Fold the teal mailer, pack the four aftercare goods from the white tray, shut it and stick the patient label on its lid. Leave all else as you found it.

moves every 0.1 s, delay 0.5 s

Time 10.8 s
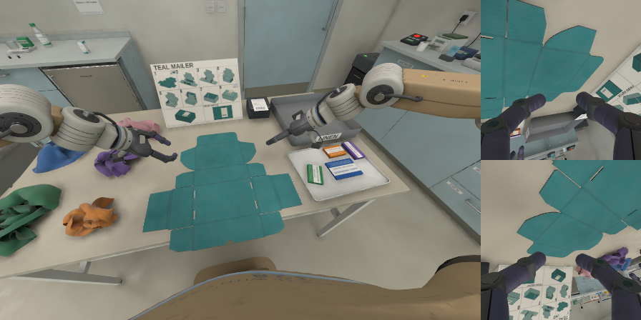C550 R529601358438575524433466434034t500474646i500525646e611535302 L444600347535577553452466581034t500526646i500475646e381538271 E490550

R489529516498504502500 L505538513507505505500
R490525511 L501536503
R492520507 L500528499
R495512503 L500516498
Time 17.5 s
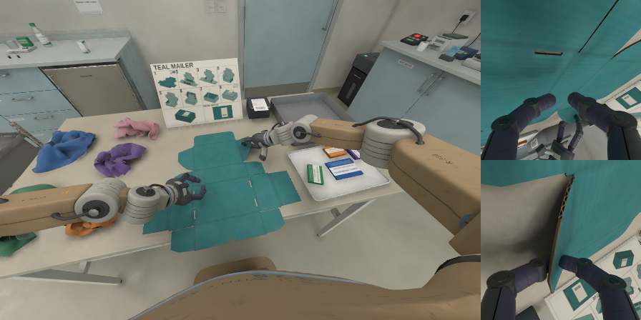C550 R508633382443569546419442486000t500490643i500505641e581561310 L465629320534569564433471568011t500515646i500487646e383569264 E490550

Lt500498499i500503499
L498507498t500496498i500503499
Lt500491496i500509497
Lt500482491i500522488
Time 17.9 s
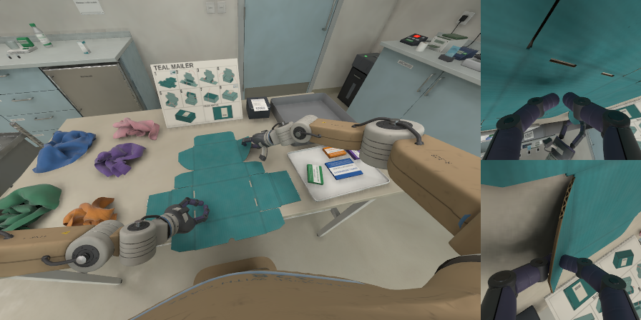C550 R508633382443568546420442486000t500491643i500505642e581561311 L468635306535569564423482561001t500509646i500492647e383578257 E490550

R500495498502499500500t500514494i500480489 Lt500474484i500532478
R499487497506496502500t500510495i500484492 Lt500474484i500533477
R498477495510493504500t500507497i500488494
R498471493513491506500t500506497i500491496 L497506498
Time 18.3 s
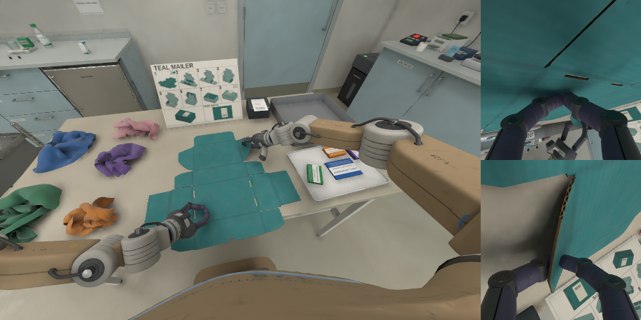C550 R508633382443568546420442486000t500490643i500505642e580561311 L469636305536567565423483561000t500509646i500496645e383580256 E490550

R500466489514487508500t500505498i500493497
R504461483515482509500t500504498i500494497
R507458476516478509500t500505499i500493498
R509458470518475507500i500494498
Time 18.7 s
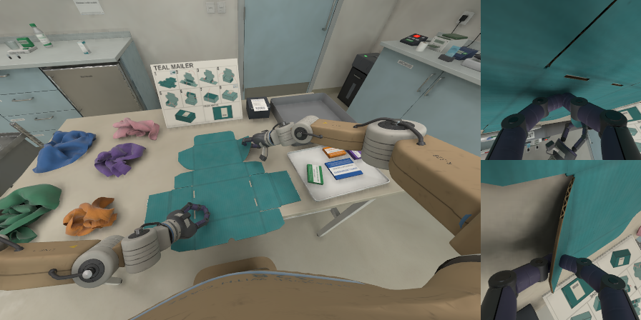C550 R508631382441566547421442483000t500490644i500504642e583561310 L469636305536567565423483561000t500507645i500497644e384580256 E490550

R510462465519473504500i500495498
R510467461521473501500t500507498i500494498
R509473460522474497500
R509478459523474494500e517476494
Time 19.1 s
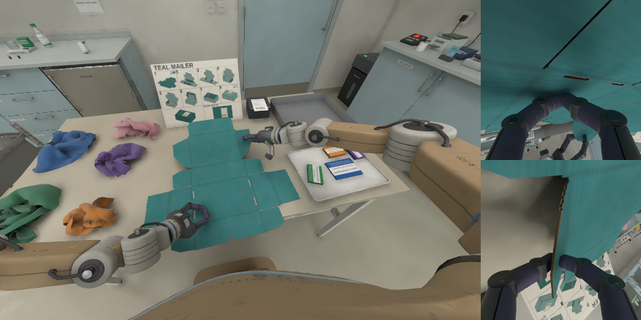C550 R508616376425548544434440454000t500489644i500504642e598559306 L468636305536567565423482561000t500507645i500497644e383580256 E490550

R509484458523476491500t500508497i500493497e516474493
R509489458524479489500e514475494
R508495458526481489500t500507497
R508500458527482490500 Li500532478
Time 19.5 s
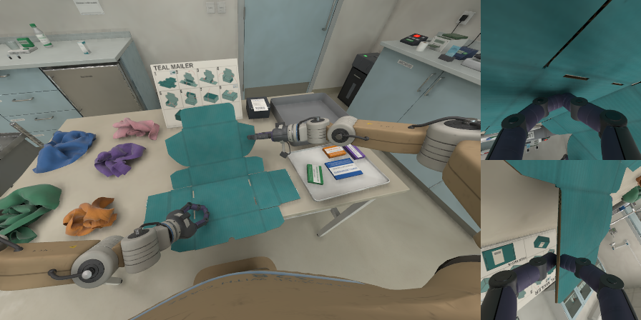C550 R511604363411537528456453423000t500488645i500504643e607555302 L468636305536567565423482561000t500507645i500497644e383580256 E490550

R508504459528483494500
R508509461529483499500
R508514463529483502500
R508518464529483502500
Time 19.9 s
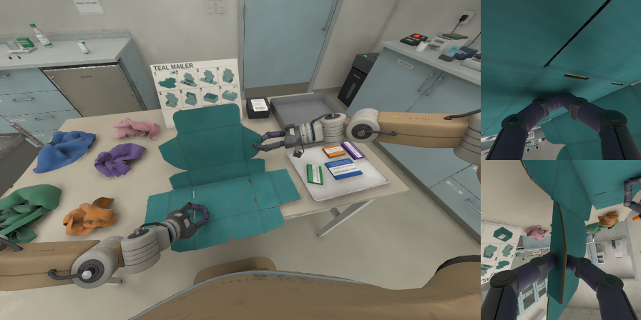C550 R515597344410543511484492402000t500489646i500505644e616543298 L468636305536567565423482561000t500507645i500497644e383580256 E490550

R506521467529483500500
R505523470529483499500
R504522474525485499500t500505499
R502517480519489499500e499506499
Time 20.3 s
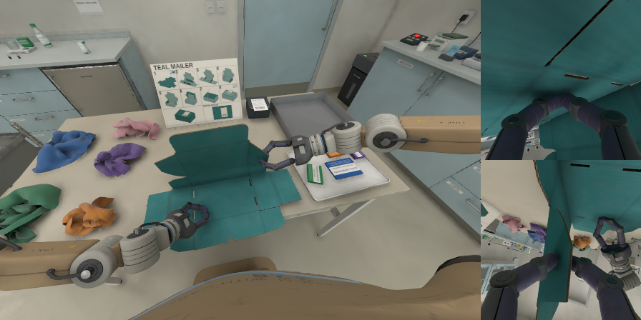C550 R519600328411545508508532406001t500489645i500507645e623543291 L468636305536567565423482561000t500507645i500497644e383579256 E490550

R499510487512493499500e498501502
Re497501503
R497501497501498500500t500504499i500487494
R497500498
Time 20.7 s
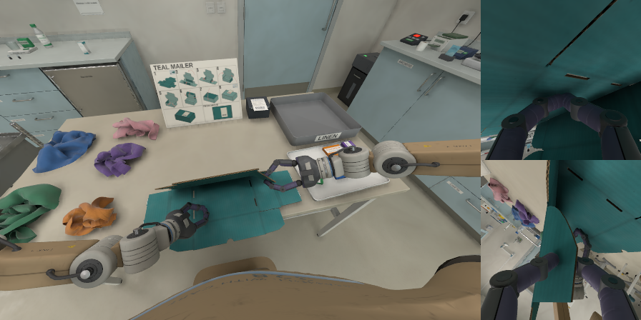C550 R523609316409542505527567431002t500490645i500509646e626547287 L468636305536567565423482561000t500507645i500497644e382579256 E490550

hold
hold
R495494502498496494500t500508497i500477487 Lt500476486i500530480
R493487507496491488500t500515493i500469480 Lt500477487i500529481
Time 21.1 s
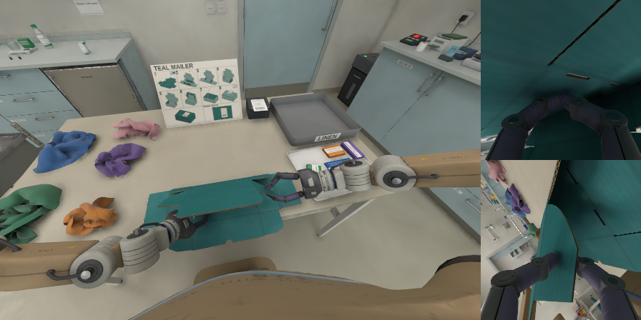C550 R524613312409542505532576444002t500490645i500509646e626548287 L468636305535568565423482561000t500507645i500497644e383579256 E490550

R490480513493486480500t500516492i500467477 Lt500478487i500528482
R488476519490482474500i500468478 Lt500478488
R487474527488479472500 Li500527483
R486475530486481476500t500514494 Lt500479488
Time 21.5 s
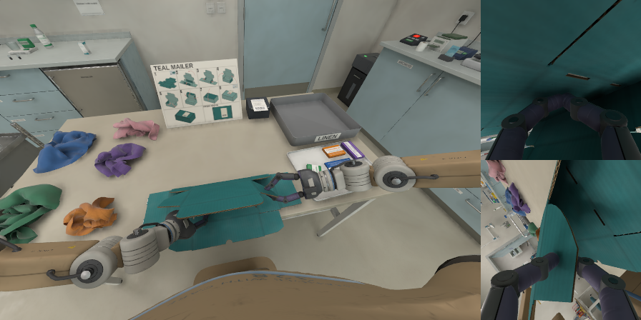C550 R524614312409542504532576444002t500490645i500509646e626548286 L468636305535568565423482561000t500507645i500497644e383579256 E490550

R488479527483497488500 Li500527484
R492487520482516500500t500515493i500471481
R499492516482527506500 Lt500479489i500527484
R499493517482529507500t500517491i500474483 Li500526484
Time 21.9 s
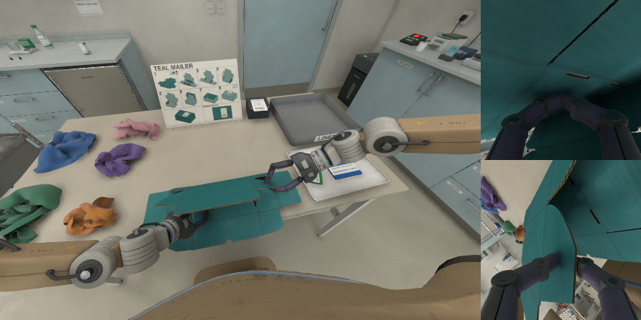C550 R522606317426564481563557447000t500492644i500507645e611533302 L467636305535567565423482561000t500507645i500498644e382579256 E490550

R497494521480528507500
R495494525478526506500t500516493i500477486
R494495530474524506500t500512494i500481489
R492498533471521506500t500509496i500487493
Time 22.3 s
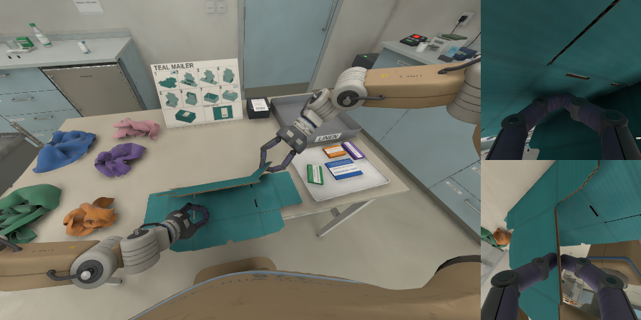C550 R520600327432566466567535434000t500490645i500503643e604532307 L468636305536568565423482561000t500507645i500498644e383580256 E490550

R491501535471518507500t500503499i500495498
R492504535471518509500t500499500i500501500 L500506499498499500500
R503504530476517508500t500498499i500503500 L502499499494496498500
R514504522482514506500t500501499i500501500 L503492499490492497500
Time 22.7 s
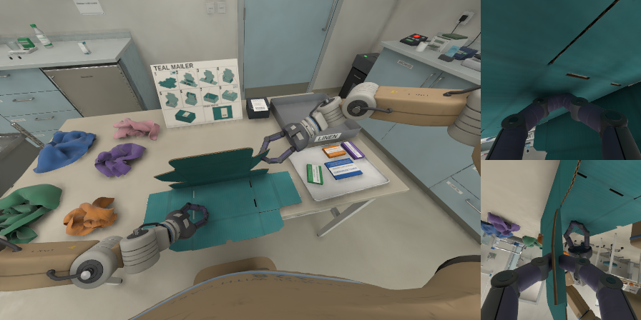C550 R519598335418553477538520410000t500490645i500503642e608540304 L468636305535568565423482561000t500507645i500498644e383580256 E490550

R520500512491510504500t500499499i500502500 L502486501489490497500e512482530
R521498504497505501500t500494500i500508501 L501484502490490497500e520479538
R521498500500503500500t500492500i500511502 L498485503490489498500e527480539
R520498499500502499500i500511503 L497486505489489498500e530482535
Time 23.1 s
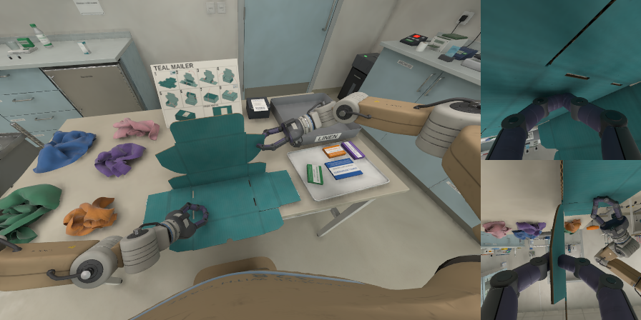C550 R517598349408536482513484402000t500488646i500504643e601550307 L468636305535568565422482560000t500507645i500498644e383579256 E490550

R520499496502502498500t500495501i500510503 L499488508488488498500e530478533
R520502485509500494500t500498501 L504494515483483497500e532468535
R518507471516498489500t500497501i500506501 L510499523478477495500t500480488e534461533
R511512458522496485500t500498500i500504500 L513502526475474494500t500487492i500517490e533462527
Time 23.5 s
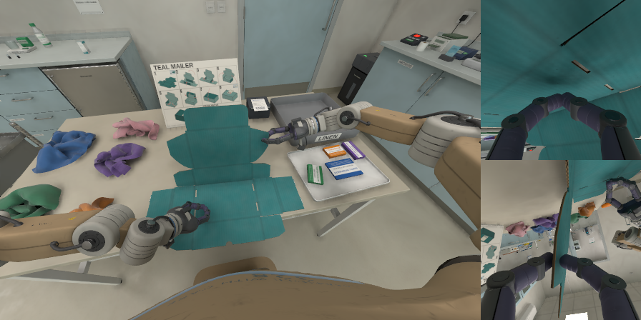C550 R525599355404528491500469405009t500483645i500509643e605554304 L469631305530576558414496551000t500507646i500497645e390572269 E490550

R502515450526494483500t500496500i500505500e532482473 L514502526476475494500t500494496i500508496e530476518
R497516446528493482500 L511504522479479494500t500500499i500499500e525492510
R495517445528493482500t500496500i500504500 L508509516484483495500e520502505
R492519444526493483500 L504516508491490497500e514507502
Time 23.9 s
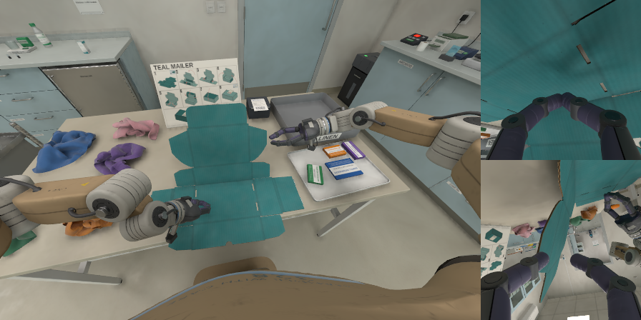C550 R533600352406534495497477403026t500477646i500520646e615551297 L470629309524585547405509531000t500507646i500497645e403561282 E490550

R487520443522494485500i500502500 L501518502e507510499
R477520445515496490500 L499511500
R469520450508498494500 L499506499t500496499i500508497
R464521453503499497500 Lt500490495i500519490
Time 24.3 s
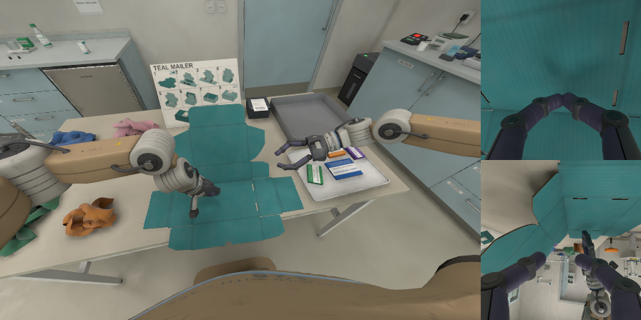C550 R535608332417556506503514401035t500474646i500525647e627545285 L475631319519595524402521493000t500509645i500495645e413555287 E490550

R461521454 Lt500484491i500527482
R462520455 Lt500485491i500526483
R463519456e468545511 Lt500487492i500525484
R471514464e473539504 Lt500486493
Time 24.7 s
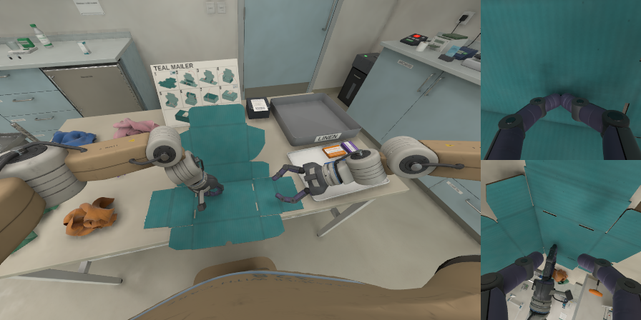C550 R528617311428567517515540409039t500471646i500527647e627550285 L476636321519596521403522487000t500506643i500493645e415557288 E490550

R479510474e480531498 Lt500507504i500498502
R489505487e490517497 Lt500506504
R497501495e497504499 Lt500505504i500500502
R500499499e500499501 Li500502501
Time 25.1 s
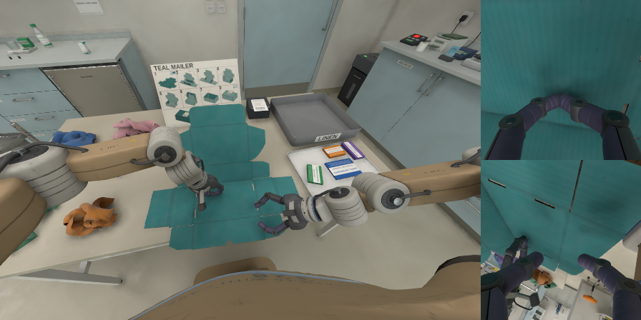C550 R514625294429568518516540410039t500471646i500528647e619562290 L476636321519596520403522486000t500505642i500495645e415557288 E490550

Re501499501 Lt500503503
Lt500502503
Lt500499500i500510495
R499501499 Lt500492496i500522488
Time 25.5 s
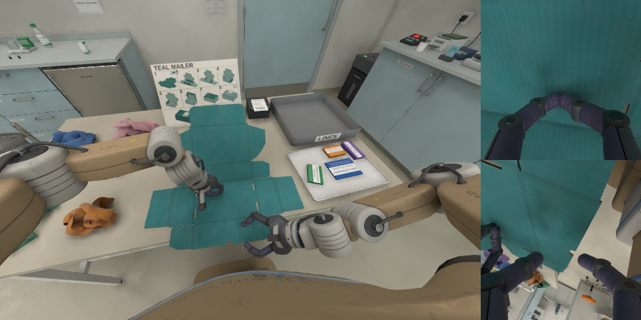C550 R505630283429568518516540410039t500471646i500528647e610575291 L477636321519596521403522487000t500506643i500493646e415557288 E490550

R499508498500502500500 Lt500485492i500532480
R499514497500503500500 Lt500485492
R499518499501504500500
R498516503501504500500
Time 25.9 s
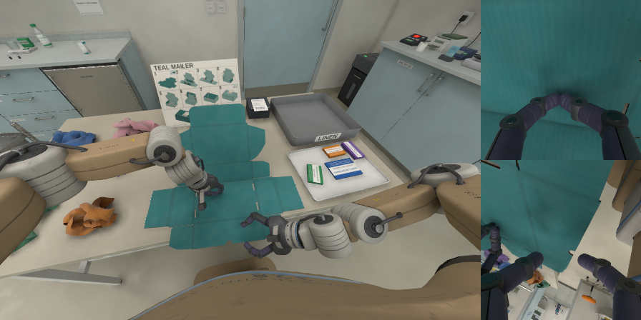C550 R505630283429568518516540410039t500471646i500528647e610575291 L476636321519596521403522487000t500505644i500493647e415557288 E490550

R497509509
R497501514
R498492513
R497484510498500499500e494480521
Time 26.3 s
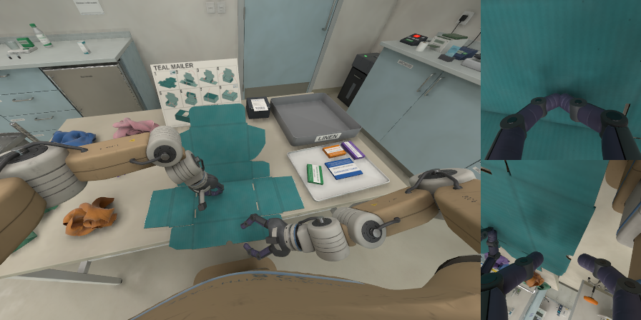C550 R505634283430568520514540410039t500471646i500528647e609580287 L477636321519596521403522487000t500505643i500495646e415557288 E490550

R493481509491501496500
R490480513485502492500i500495499
R490477520484503489500
R492474527487503489500i500492499
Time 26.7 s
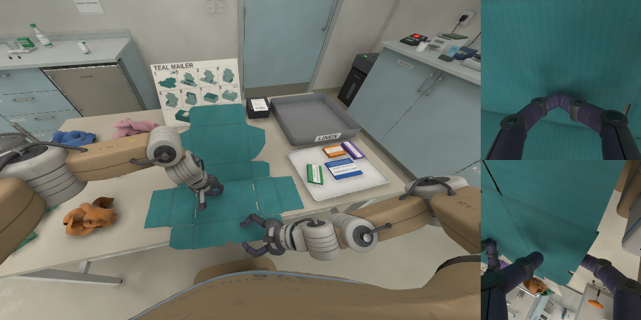C550 R504637287430568522511541409041t500471646i500529647e608579288 L477636322520596521404523487000t500504643i500495646e415557288 E490550

R494476533492502493500i500491499
R494481537i500489499
R494491538498500499500i500487498
R495500537497500499500i500486498
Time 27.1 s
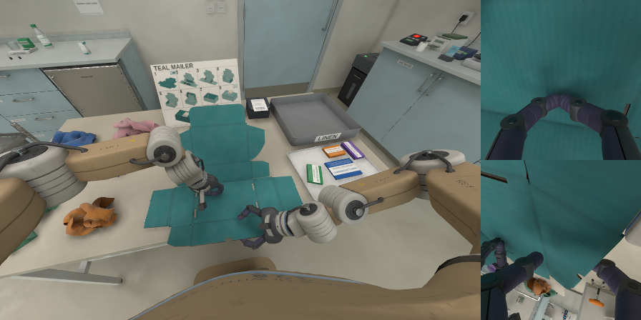C550 R501631290433573515512531406045t500471646i500533647e601569300 L476636322519596521403522487000t500504643i500495646e415557288 E490550

R496507531495501499500e493496503
R497508523494501499500i500488497
R498505514i500488497
Ri500488497
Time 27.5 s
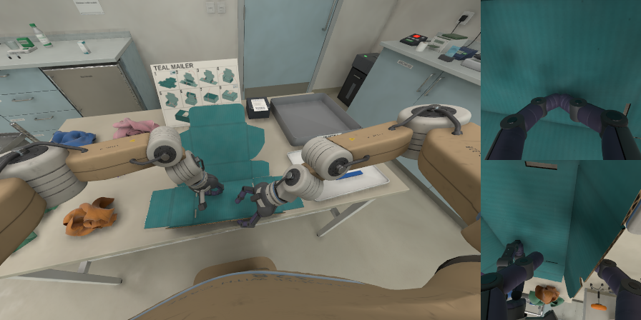C550 R500623302441580507512517402046t500471646i500534647e593552310 L477636322520596521404523486000t500504643i500495646e415557288 E490550

hold
Ri500489498
R501499499501500500500
R507496493503499500500
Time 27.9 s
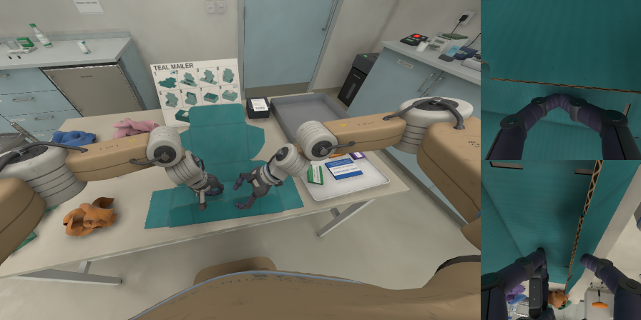C550 R498625315442581500512509401041t500471646i500529647e590550311 L477636322520596521404523486000t500504643i500495646e415557288 E490550

R516494486505499500500
R528495480502499500500i500495499
R538499477496500500500t500501500i500497499
R544505479492500500500i500499500
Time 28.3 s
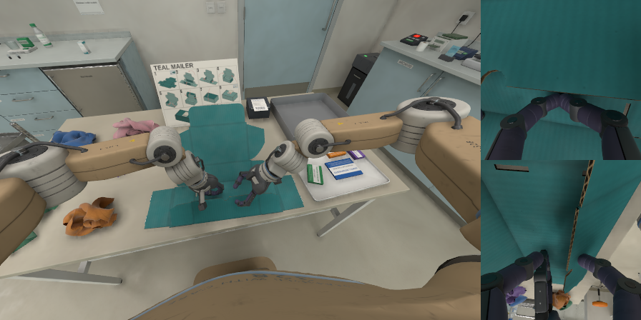C550 R498626316442581500512509401039t500471646i500527646e590550311 L477636322520596521404523486000t500504643i500495646e415557288 E490550

R546509482490500500500t500502500
R546511485493499500500t500505499i500496500
R542510489496499500500t500509497i500490497
R529502502t500514496i500482494
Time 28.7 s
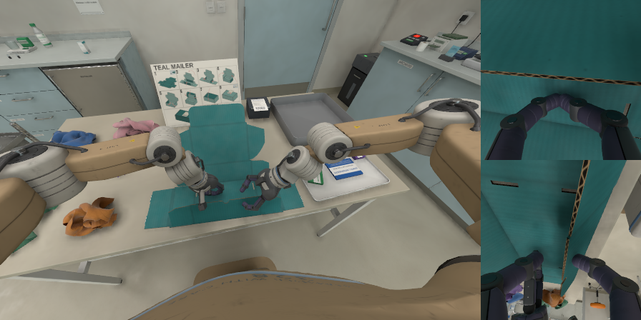C550 R506624310442581502513511402032t500471646i500521645e597549309 L477636322520596521404523486000t500504643i500495646e415557287 E490550

R513494517t500512496
R496489526t500496502i500511503
R484488527i500517505e481491518
R473490521i500518505
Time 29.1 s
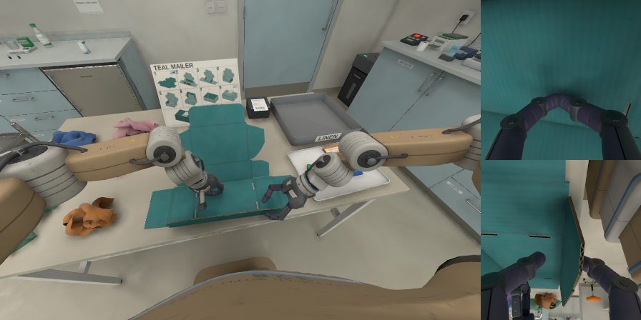C550 R525628303441581493513501401027t500475646i500519645e614550299 L477636322520596521404523486000t500504643i500495646e415557287 E490550

R467493513500500499500i500511503
R463497501497500499500
R464502490494500499500
R470507481488501499500i500499500
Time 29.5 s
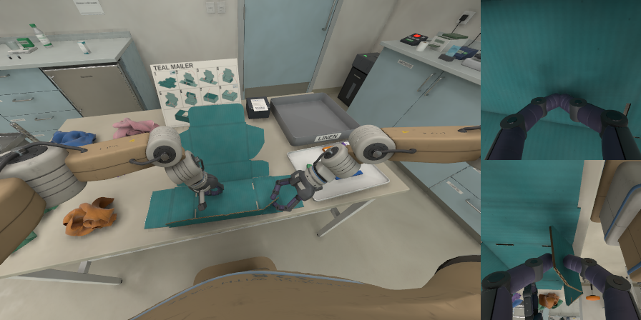C550 R528626310441580492513500401015t500483644i500515644e618548296 L476636322520596521404523486000t500504643i500495646e415557288 E490550

R477511476484501498500i500498499
R484512476484500497500i500497499
R491509482488500498500i500497499
R503501498499500500500i500498500
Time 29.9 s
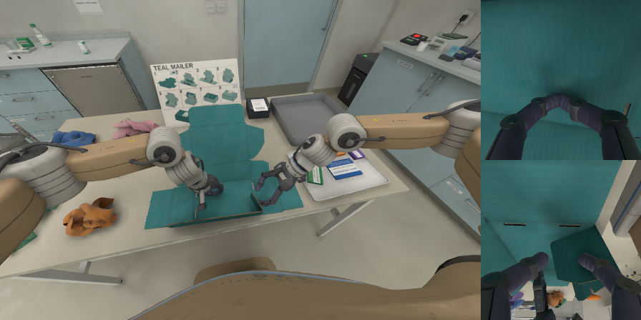C550 R514625313442581488514495401034t500478646i500529648e603548306 L477636321520596521404523486000t500504643i500495646e415557287 E490550

R516492514510500502500i500498500
R531484527519500503500i500498500
R541482535521500503500
R546489537514500502500e534485482
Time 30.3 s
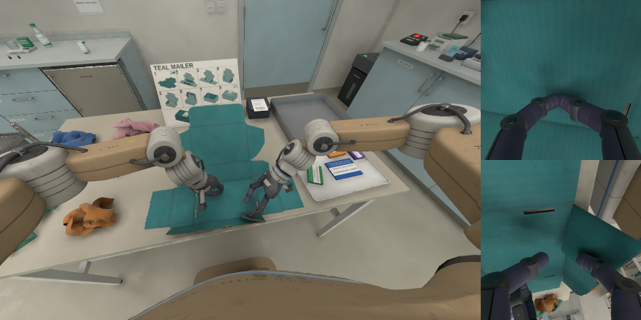C550 R507629304445578471513474404030t500478646i500525647e594552309 L477636321520596521404523486000t500504643i500495646e415557287 E490550

R546499539506500500500e520489489
R543508545
R533514550
R514518553
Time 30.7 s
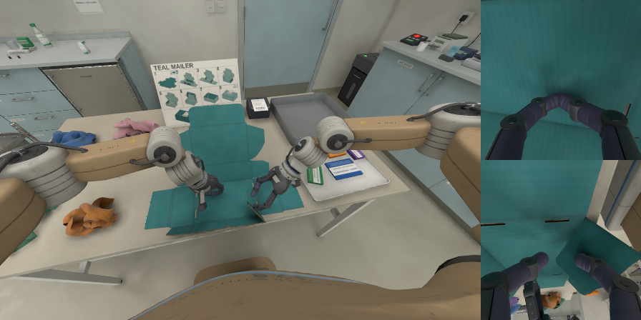C550 R518625315442581488513495401028t500478646i500523647e606548304 L477636321520596521404523486000t500504643i500495646e415557287 E490550

R494519550
R477513534
R471504514
R478492491
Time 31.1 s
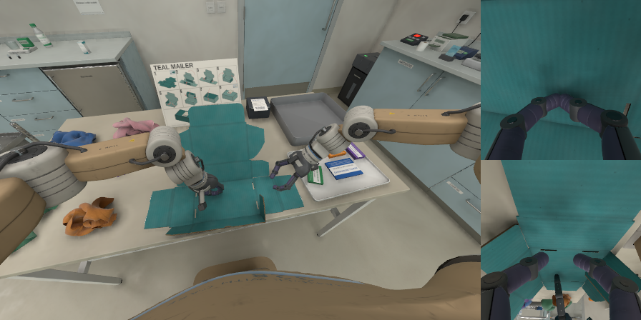C550 R534626331441581492513500401028t500478646i500522647e612545301 L477636322520596521404523486000t500504643i500495646e415557287 E490550

R487483476
R491478469
R489478467
R480482470
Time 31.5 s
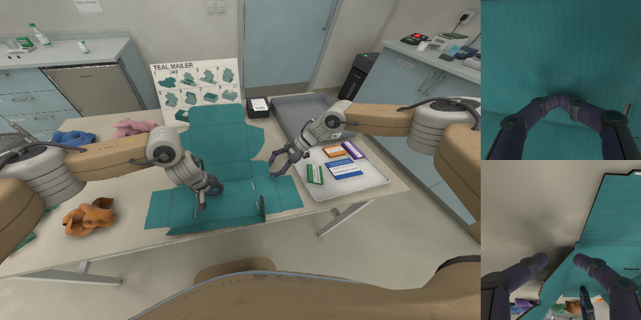C550 R531633348442581491514500401028t500478646i500522647e598548308 L477636321520596521404523486000t500504643i500495646e415557287 E490550

R472487476e493496504
R466495485502500501500t500501500e484500508
R463501494506500501500
R465509504512499502500
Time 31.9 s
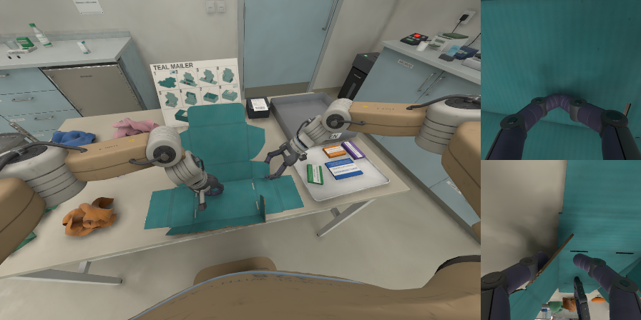C550 R525626337442581493513500401028t500477646i500522647e602546306 L477636321519596521404523486000t500504643i500495646e415557287 E490550

R469515511516499503500
R477518514517500503500
R487513511514501502500
R503501501503501500500t500499501
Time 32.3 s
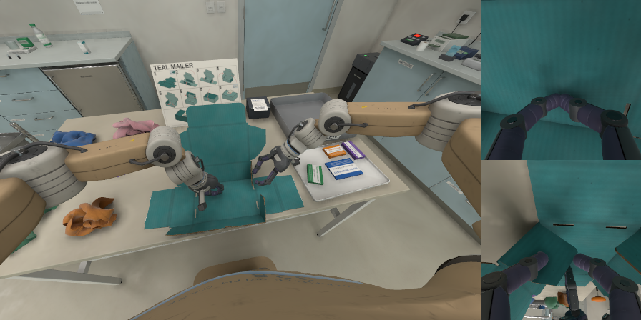C550 R512624331442581496513504401028t500478646i500522647e598546309 L477636321520596521404523486000t500504643i500495646e415557287 E490550

R519489491491500499500
R536479484482500498500
R545480482478499499500t500499500
R540500485480497507500
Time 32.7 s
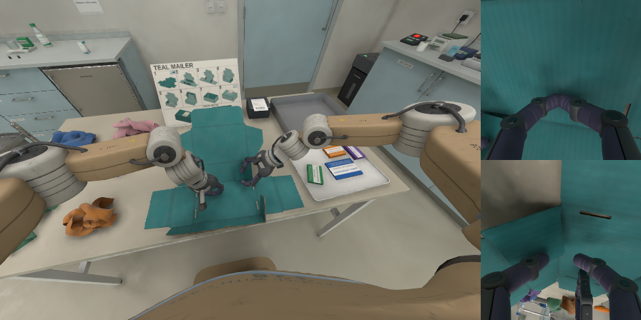C550 R502630337439578512513525404027t500479646i500522647e593552310 L477636321520596521404523486000t500504643i500495646e415557287 E490550

R530521489484495516500
R517528492489495518500
R508524493492496515500
R501512495496498508500
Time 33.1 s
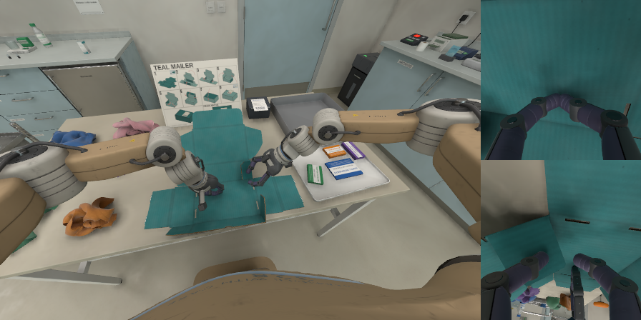C550 R512625333440580500513510401028t500478647i500522647e598549308 L477636321520596521404523487000t500504643i500495646e415557287 E490550

hold
hold
Ri500501500
Rt500486503i500514503
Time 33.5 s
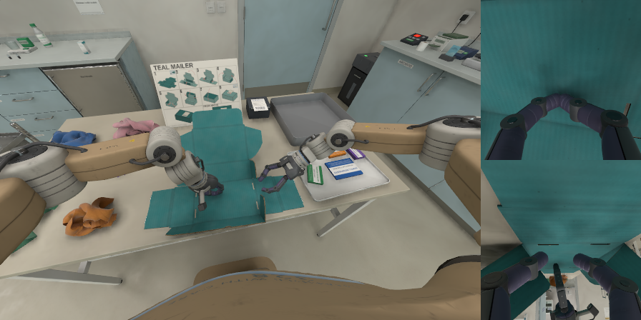C550 R522633328425563479520492402029t500477646i500522647e605557303 L476636321519596521404523486000t500504643i500495646e415557287 E490550

Rt500458501i500541501
Rt500441491i500565489
Rt500446483i500561482
Rt500463480i500543479
Rt500480486 Li500529482
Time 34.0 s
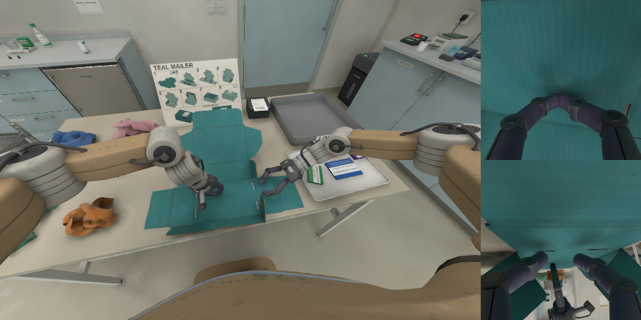C550 R523634327424561478521491403030t500476647i500523647e605558303 L477636321520596521404523486000t500504643i500495646e415557287 E490550

Ri500508493 Lt500487492
Rt500493494 Li500528482
Rt500498498
R497498499500499500500
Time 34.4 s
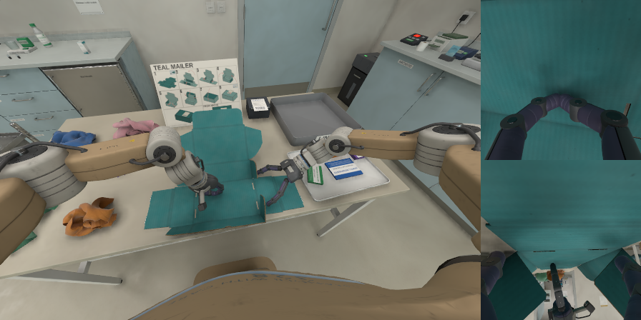C550 R523634327424561478521491403126t500419641i500582642e605558303 L477636321520596521404523486000t500504643i500495646e415557287 E490550

R489498499499495500500 Lt500504504i500500502
R482498496500491500500
R481496489505492500500 Lt500503503
R484495482510496501500 Lt500501503i500502500
